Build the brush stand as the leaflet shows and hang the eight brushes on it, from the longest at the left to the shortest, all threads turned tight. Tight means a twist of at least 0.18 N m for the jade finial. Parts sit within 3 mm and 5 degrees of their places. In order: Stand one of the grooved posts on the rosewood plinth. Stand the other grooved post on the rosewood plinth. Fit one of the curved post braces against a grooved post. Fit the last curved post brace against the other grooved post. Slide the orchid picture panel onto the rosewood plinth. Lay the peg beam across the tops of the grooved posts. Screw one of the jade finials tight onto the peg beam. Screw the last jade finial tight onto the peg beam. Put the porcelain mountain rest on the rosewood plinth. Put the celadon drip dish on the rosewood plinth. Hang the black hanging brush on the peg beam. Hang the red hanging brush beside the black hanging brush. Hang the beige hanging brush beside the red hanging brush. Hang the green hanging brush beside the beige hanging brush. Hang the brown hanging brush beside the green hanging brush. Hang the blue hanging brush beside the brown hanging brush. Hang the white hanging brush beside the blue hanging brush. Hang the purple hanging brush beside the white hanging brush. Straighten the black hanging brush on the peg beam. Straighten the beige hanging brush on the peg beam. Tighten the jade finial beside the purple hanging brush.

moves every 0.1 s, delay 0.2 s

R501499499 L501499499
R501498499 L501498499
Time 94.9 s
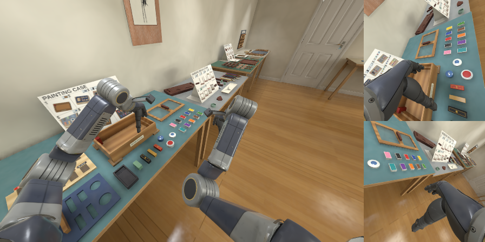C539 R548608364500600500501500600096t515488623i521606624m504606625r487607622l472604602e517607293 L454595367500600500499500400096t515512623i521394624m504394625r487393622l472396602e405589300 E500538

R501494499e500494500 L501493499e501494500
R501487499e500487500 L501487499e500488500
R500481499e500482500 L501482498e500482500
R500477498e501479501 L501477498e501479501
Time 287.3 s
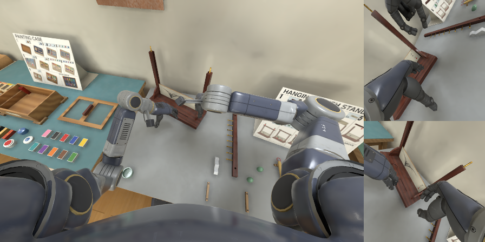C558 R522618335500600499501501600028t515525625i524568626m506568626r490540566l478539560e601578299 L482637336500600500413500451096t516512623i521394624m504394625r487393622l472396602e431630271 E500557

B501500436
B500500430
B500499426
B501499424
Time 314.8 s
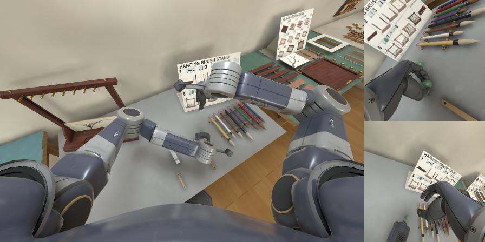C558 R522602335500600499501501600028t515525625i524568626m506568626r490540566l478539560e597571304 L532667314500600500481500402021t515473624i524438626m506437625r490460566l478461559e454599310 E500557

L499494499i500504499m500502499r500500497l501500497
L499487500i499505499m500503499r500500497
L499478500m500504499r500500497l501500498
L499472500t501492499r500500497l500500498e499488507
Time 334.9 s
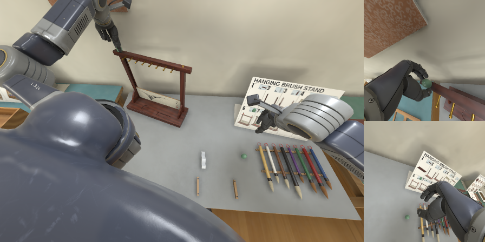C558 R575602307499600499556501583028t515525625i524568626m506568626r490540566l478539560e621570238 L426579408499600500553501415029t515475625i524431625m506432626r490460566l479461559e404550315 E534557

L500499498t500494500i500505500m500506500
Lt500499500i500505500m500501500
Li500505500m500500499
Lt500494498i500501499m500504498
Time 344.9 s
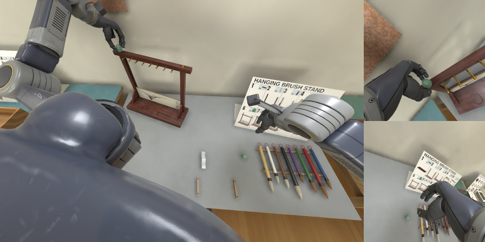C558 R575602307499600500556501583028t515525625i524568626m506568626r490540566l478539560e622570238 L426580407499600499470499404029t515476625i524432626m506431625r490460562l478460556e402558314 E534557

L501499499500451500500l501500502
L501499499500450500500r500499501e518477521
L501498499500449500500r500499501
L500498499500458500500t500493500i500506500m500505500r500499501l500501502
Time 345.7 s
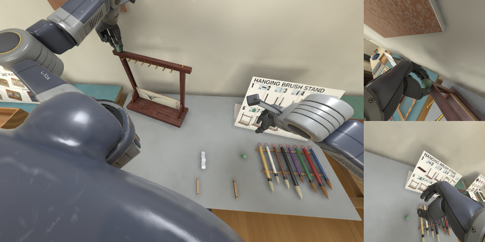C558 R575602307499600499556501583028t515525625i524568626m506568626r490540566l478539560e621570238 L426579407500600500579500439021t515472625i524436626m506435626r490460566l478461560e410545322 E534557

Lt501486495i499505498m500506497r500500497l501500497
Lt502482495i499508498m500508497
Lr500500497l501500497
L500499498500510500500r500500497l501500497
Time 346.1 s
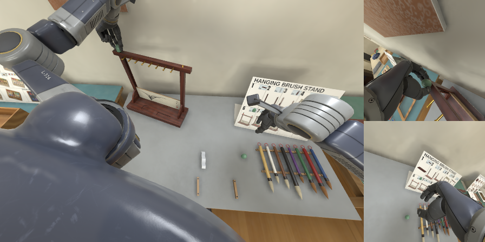C558 R575602307499600499556501583028t515525625i524568626m506568626r490540566l478539560e621570238 L426580408500600500579500439018t515470624i524437625m506435625r490460564l479461557e411545323 E534557

L500499498500530500500
L499499497500544500500r500500497l500500498
L499499497500549500500e480520477
L500499498500551500500t500485495r500499497l500499498
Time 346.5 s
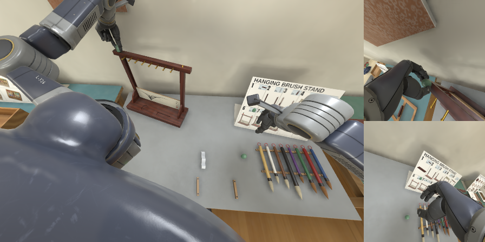C558 R575602307499600499556501583028t515525625i524568626m506568626r490540566l478539560e621570238 L426580408500600500558500419018t516469624i524437626m506435625r490460561l479461555e407547319 E534557

L500499499500551499500
L500499499501551499500e501518504
L501499499501551500500r499499498l500499499
L500499499501549500500
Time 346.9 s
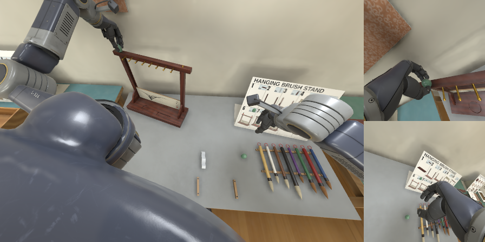C558 R575602307499600499556501583028t515525625i524568626m506568626r490540566l478539560e621570238 L426580408500600499486499401018t516469624i524437626m506435625r490459558l479460553e401557313 E534557

L500499499500547500500
L501499498501541500500t499489497i499505498m500506498r500499500
L502499498501524500500t500497499i500502499m500502499r501500500
Lt500501500i500499500m500499500
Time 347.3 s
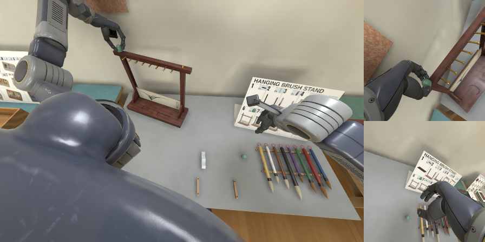C558 R575603307499600499556501583028t515525625i524568626m506568626r490540566l478539560e622571238 L426580408500600500424500435018t516469624i524437626m506435625r490458556l478459552e407559321 E534557

L499499498500501501500t500502500i500498500m500498500r500501500
L499499498t500503500i500496500m500496500
Lt500503500i500496500m500496500
L501499499500500500500t500503500i500496500m500498500r500500501l500501501
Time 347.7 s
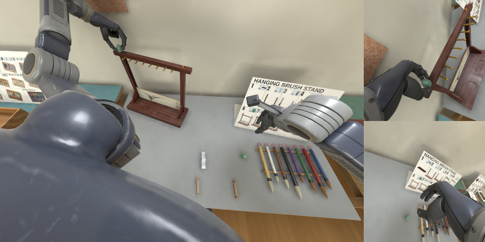C558 R575603307499600500556501583028t515525625i524568626m506568626r490540566l478539560e621571238 L426580408500600500416500446022t516472624i524435625m506433625r490459557l478459552e412557326 E534557

Lr500500503l500502502
Lr500501503l501502503
Ll501501505
L499498497t499500500i499500500r500500505
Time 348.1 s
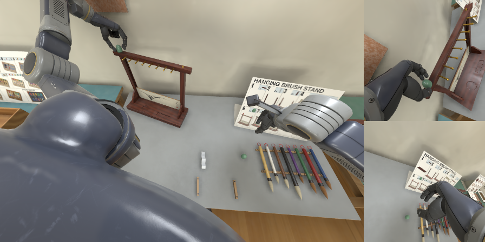C558 R575603307499600499556501583028t515525625i524568626m506568626r490540566l478539560e621570238 L426580408500600500416500446029t516475624i524431625m506431625r490460559l478461554e412557326 E534557

L499498497500496500500l500500502
L500499498500480500500l500500502e484506483
L500499498500465500500r500500502
L500499497501457500500r500500502
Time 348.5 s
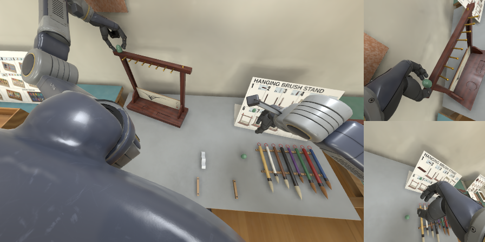C558 R575603307499600499556501583028t515525625i524568626m506568626r490540566l478539560e621570238 L426580407500600500420500440029t515475624i523431625m506431625r490460564l479461557e411557325 E534557

L501498498501452500500l500500501e483497476
L502499499500451500500
L502499499500452499500
L501499499501451499500e503478501
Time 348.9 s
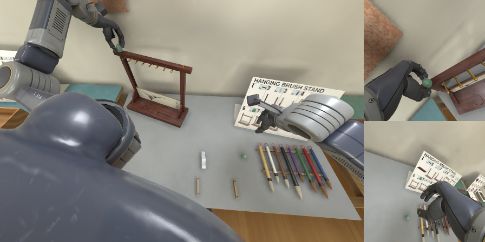C558 R575602307499600500556501583028t515525625i524568626m506568626r490540566l478539560e622570238 L426579407499600500474500403029t515475624i523431625m506431625r490460566l479461559e402558314 E534557

L501499499501450500500
L501498498500449500500
L500499499500449499500t500499500m500501500e526480529
L500498499500463500500t500495500i500505500m500505500
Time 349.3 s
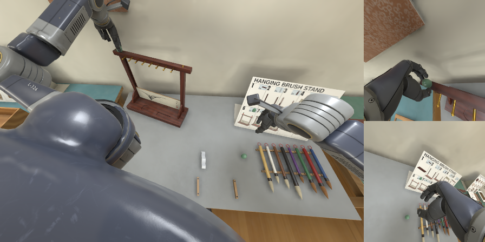C558 R575602307499600499556501583028t515525625i524568626m506568626r490540566l478539560e621570239 L426579407500600500554500416029t515475624i523431625m506431625r490460566l478461559e405548317 E534557

L501498498500483500500t500495500m500505500
Lt500495500i500505500m500505500
Lt500498500i500505500m500506500
L500499498i500501500m500501500
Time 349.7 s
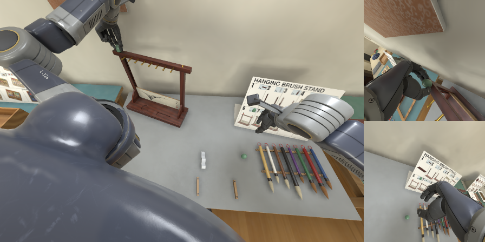C558 R575602307499600499556501583028t515525625i524568626m506568626r490540566l478539560e621570238 L426579407500600501579500439021t515471625i523435625m506435626r490460566l478461559e410544322 E534557

Lt501492498i500502499m500503498r500500499l500500499
Lt501485496i499504498m499505497r500500497l501500497
Lt502483495i499507498m499507497
L500499498500513500500t501485495r500500497l501499497
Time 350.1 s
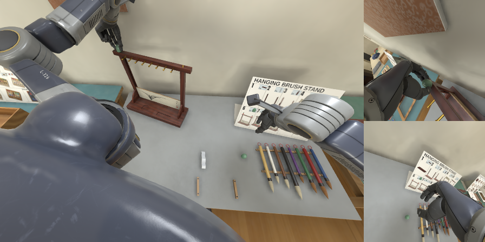C558 R575602307499600499556501583028t515525625i524568626m506568626r490540566l478539560e621570238 L426579407500600500579500439019t515470625i524436625m507436626r490460565l478461559e410544322 E534557

L500499498500534500500t502485495i499508498m500509497r500500497l501499497
L499499498500547500500t501485496e477515474
L499499498501550500500m500508497r500500497l500500498
L500499498501550500500
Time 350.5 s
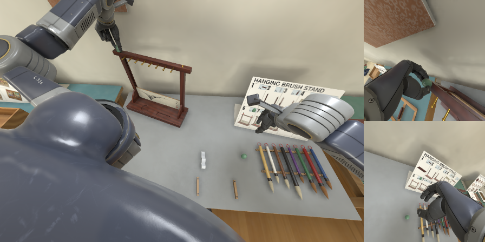C558 R575602307499600499556501583028t515525625i524568626m506568626r490540566l478539560e621570238 L426579407500600499547500412017t516469624i524436625m506437625r491460561l479460554e404548315 E534557

L501500499500549500500t499485495r499499497l500500498
L501500500500549500500e502516505
L500500499501550500500
L500499498501549500500r500499499l500499499
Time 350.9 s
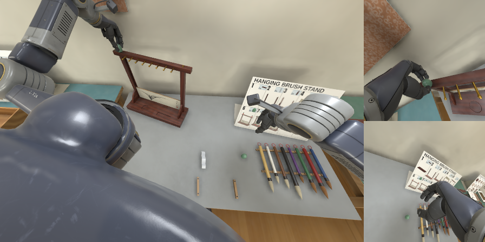C558 R575602307499600499556501583028t515525625i524568626m506568626r490540566l478539560e621570239 L426579407500600499484499401017t516469624i524436625m506437625r490459558l479460552e401556312 E534557

L500500498500546500500
L501499499500539500500t499490497i499505498m500505498
L501499499501523500500t500498500i500501500m500501500l500501500
Lt500501500i500499500m500499500r500501501l500501501
